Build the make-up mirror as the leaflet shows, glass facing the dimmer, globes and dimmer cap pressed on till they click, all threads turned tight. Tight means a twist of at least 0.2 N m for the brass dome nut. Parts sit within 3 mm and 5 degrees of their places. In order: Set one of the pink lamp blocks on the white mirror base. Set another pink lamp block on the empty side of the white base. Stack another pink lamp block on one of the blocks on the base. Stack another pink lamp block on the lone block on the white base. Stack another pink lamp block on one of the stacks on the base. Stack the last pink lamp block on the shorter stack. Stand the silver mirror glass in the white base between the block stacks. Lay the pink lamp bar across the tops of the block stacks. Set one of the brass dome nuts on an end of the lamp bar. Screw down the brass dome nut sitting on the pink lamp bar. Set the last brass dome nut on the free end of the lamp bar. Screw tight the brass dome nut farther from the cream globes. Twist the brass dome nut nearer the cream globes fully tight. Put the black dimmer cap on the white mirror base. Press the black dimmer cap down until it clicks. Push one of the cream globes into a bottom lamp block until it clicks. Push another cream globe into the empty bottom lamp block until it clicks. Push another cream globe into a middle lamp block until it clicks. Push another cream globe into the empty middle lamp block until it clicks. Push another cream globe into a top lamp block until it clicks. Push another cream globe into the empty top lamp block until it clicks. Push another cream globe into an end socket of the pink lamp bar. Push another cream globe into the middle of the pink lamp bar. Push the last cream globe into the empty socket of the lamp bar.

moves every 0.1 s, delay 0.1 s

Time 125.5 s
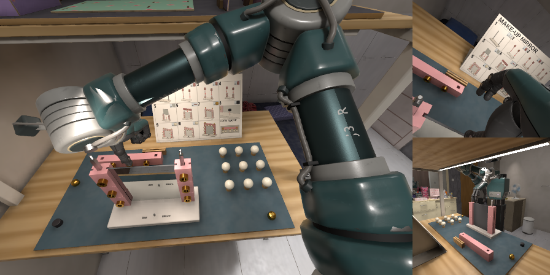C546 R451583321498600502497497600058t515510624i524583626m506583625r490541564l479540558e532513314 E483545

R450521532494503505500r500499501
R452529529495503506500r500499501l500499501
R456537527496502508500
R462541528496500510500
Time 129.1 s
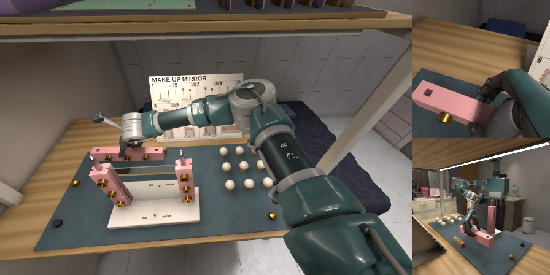C546 R426616349449584481490516598029t515523624i524566625m507567625r490540561l479540555e534550325 E483545

R540454474501497504500l500500498
R540454474501498504500r500501497l500501498
R537453475500498503500e546474491
R533451475500497501500e541472488
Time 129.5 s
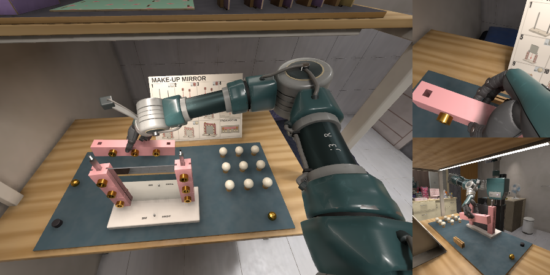C546 R441600340446582481487514598028t515523624i524566625m507567625r491541558l479541553e549543324 E483545

R527447475501497498500r499501499l500501498e532469486
R522445474501498495500e522465484
R515444469500499493500e510462484
R510448463499501491500r500501499e500461484
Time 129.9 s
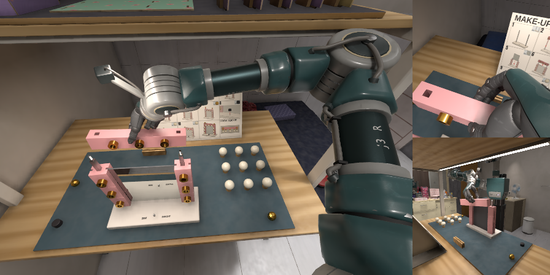C546 R453575329450584480485514598028t515523624i524566625m507567625r490542557l478542551e563525317 E483545

R506458459498503492500e492464485
R503470459498505493500
R501486468498504495500
R500499479499503497500
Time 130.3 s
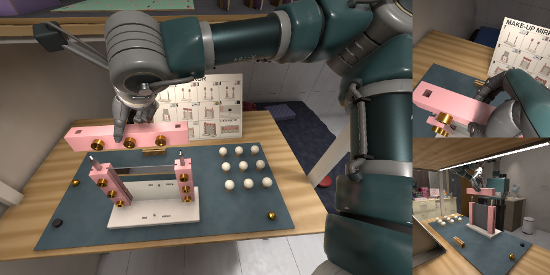C546 R455563315456588481491517598028t515523624i524566625m507567625r490542556l478542551e561515313 E483545

R499504490
R499503496500500499500
hold
hold
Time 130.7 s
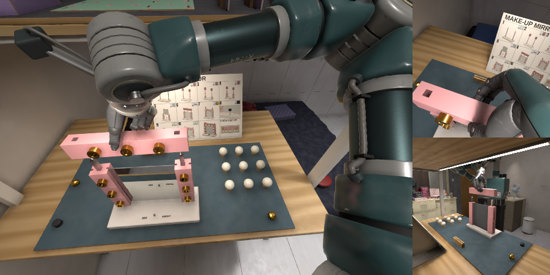C546 R455564311458589481493518598028t515523624i524566625m507567625r490542556l478542551e559512312 E483545

hold
R500502499501500500500t504529491r500501499
R500505499502500501500
R500508500503500502500
R500510500503500502500t503528491i498485495
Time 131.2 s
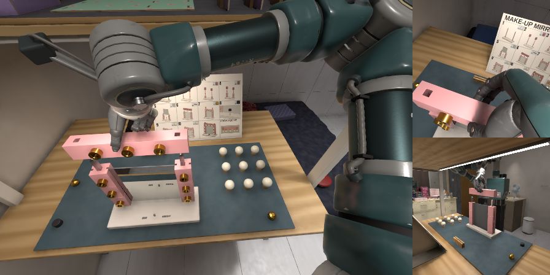C546 R455566312457589483493515599028t515523624i524566625m507567625r490543556l478542551e559513313 E483545

R500513500
R500514499
R500515498
R499517498t503527492i497486496m499486494
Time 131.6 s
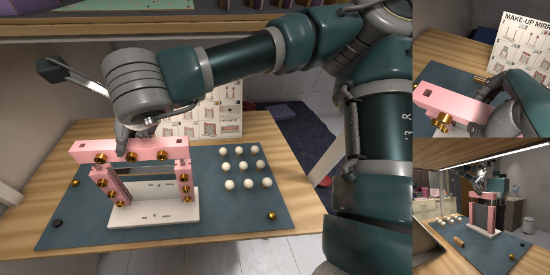C546 R456572312456588484493514599028t515523624i524566625m507567625r490543556l478542551e559516314 E483545

R499521498e496507504
R500523498e496507504
R500518499
R500511499
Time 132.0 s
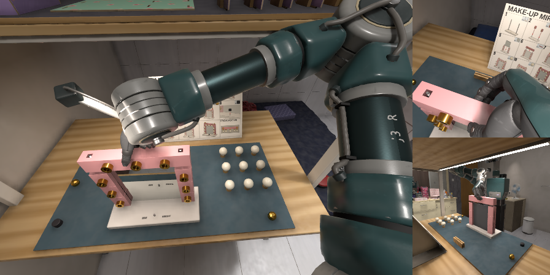C546 R456580312456588484492514599029t515523624i523566626m507567625r490543556l478542551e557518315 E483545

R500505498
R500501498
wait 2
R499502499t502514497i499493498m499493497
R499503499t500501500i500500501m500499500
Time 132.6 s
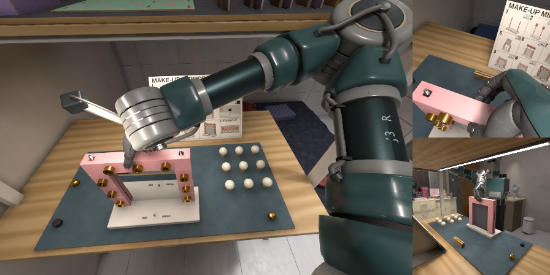C546 R456582312456588484492514599029t515523624i523566626m507567625r490543556l478542551e557519316 E483545

R500502499t500499500i500501500m500501500
R500501499t500499500i500502500m500502500
R499500498t500499500i500502499m500502500
R499498498t500498500i500503500m500503500
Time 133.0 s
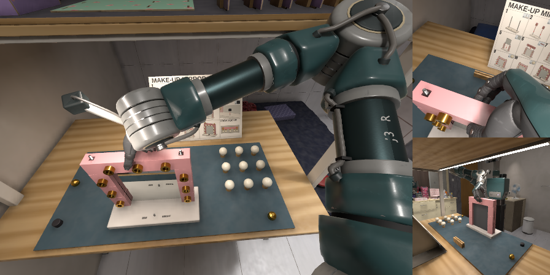C546 R456582312456588484493514599034t515520624i523568626m507569625r490543556l478542551e557520317 E483545

R499491498t500493500i500510500m500508500r500499504l500499503
R499484499t500489500i500514500m500513500r500499503
R499481499t500487500i500516500m500515500r500498507l501498506
R499482499t500491500r500499504l500499503
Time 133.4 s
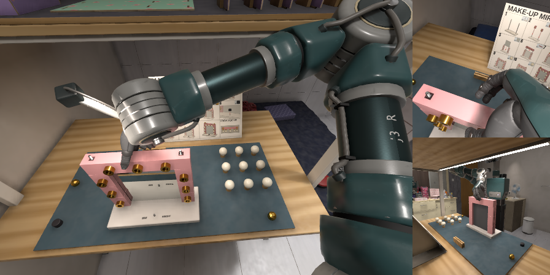C546 R456577312456588484493514599056t515510624i523582626m507582625r490542559l478540554e558517315 E483545

R499488499t500496500r500500504
Rr500500502l500500502
Rr500500502
Rr500500502
Rr500500502l500500502
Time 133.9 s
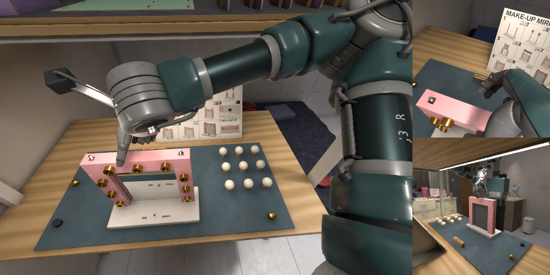C546 R456574312456588484493514599066t515506624i523587626m507587625r490541564l478540557e558516315 E483545

R499500500 B498500500
R497500503r500499501 B495499500
R495500506 B492498500
R495499507 B489498500
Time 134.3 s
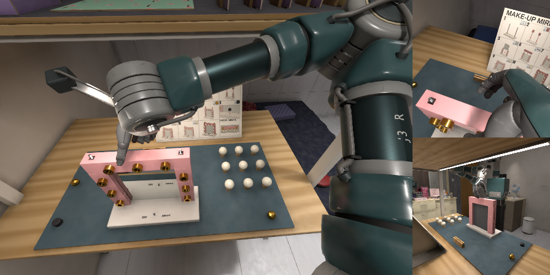C546 R455574313456588484493514599066t515506624i523587626m507587625r490541566l478540559e558516315 E483545

R494499510 B487498500
R493500511 B486498500
R492500511l501499501 B486497500
R493500511 B487497500
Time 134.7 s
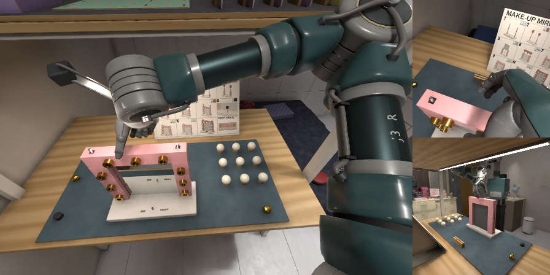C546 R452574319456588484493514599066t515506624i523587626m507587625r490540566l478539559e556518316 E483545

R494500509 B488498500
R495500507 B491499500
R496500504 B494499500
R497500502
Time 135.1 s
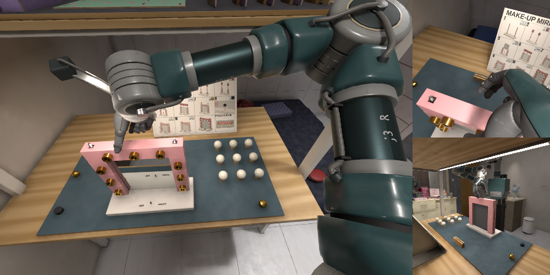C546 R450574322456588484492514599066t515506624i523587626m507587625r490540566l479539560e555519317 E483545

hold
hold
hold
R500499498
